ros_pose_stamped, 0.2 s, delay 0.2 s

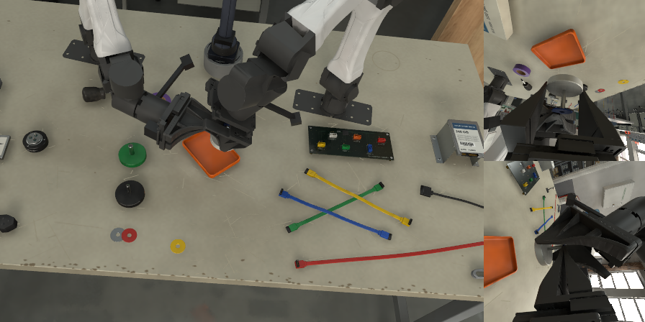R 295 54 144, 18 97 -14, 5 13 99, 1. L 299 73 110, 7 -56 -83, 98 21 -6, 59. Camera 812 151 819, -54 -4 -84, -21 97 9
right_pose: {position: {x: 0.2948, y: 0.0542, z: 0.1437}, orientation: {x: 0.080, y: 0.750, z: 0.654, w: 0.051}}
right_gripper: {position: 0.0006}
left_pose: {position: {x: 0.2994, y: 0.0731, z: 0.1097}, orientation: {x: 0.595, y: 0.748, z: -0.206, w: 0.208}}
left_gripper: {position: 0.0587}

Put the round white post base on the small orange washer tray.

right_pose: {position: {x: 0.2953, y: 0.0549, z: 0.1387}, orientation: {x: 0.079, y: 0.750, z: 0.654, w: 0.051}}
right_gripper: {position: 0.0000}
left_pose: {position: {x: 0.2993, y: 0.0731, z: 0.1097}, orientation: {x: 0.595, y: 0.749, z: -0.206, w: 0.207}}
left_gripper: {position: 0.0487}
